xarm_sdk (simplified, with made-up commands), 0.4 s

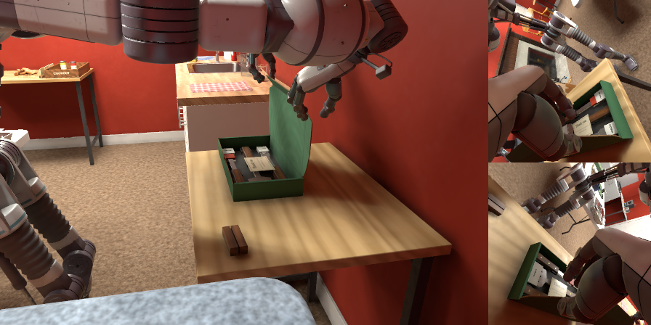R 783 -220 269, 16 49 -86, -97 26 -3, 28, tips 21 34 154, 30 82 155, 6 82 154. L 782 307 272, 16 -48 -86, 96 27 3, 28, tips 21 -34 153, 30 -83 155, 6 -82 154. Base. Camera 459 -1064 502, 16 91 -38, 98 -17 -1
right.set_servo_cartesian([783.1, -219.8, 269.2, -177.7, 30.8, -103.9])
right.set_gripper_position(201)
right.move_thumb(20.8, 33.6, 153.7)
right.move_index(29.9, 82.1, 154.6)
right.move_middle(5.7, 82.0, 154.4)
left.set_servo_cartesian([782.2, 306.7, 272.1, 178.3, 30.3, 104.8])
left.set_gripper_position(201)
left.move_thumb(21.4, -33.7, 153.5)
left.move_index(29.9, -82.5, 154.9)
left.move_middle(5.7, -82.1, 154.4)
base.move(0.0, 0.0, 0.0)

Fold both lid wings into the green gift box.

right.set_servo_cartesian([786.5, -203.1, 247.0, -179.2, 30.1, -104.6])
right.set_gripper_position(200)
right.move_thumb(21.0, 34.5, 153.3)
right.move_index(29.9, 81.6, 154.7)
left.set_servo_cartesian([789.2, 291.7, 249.8, 180.0, 30.4, 104.5])
left.set_gripper_position(198)
left.move_thumb(21.4, -34.3, 153.0)
left.move_index(29.6, -82.5, 155.2)
base.move(-0.1, 0.0, 0.0)
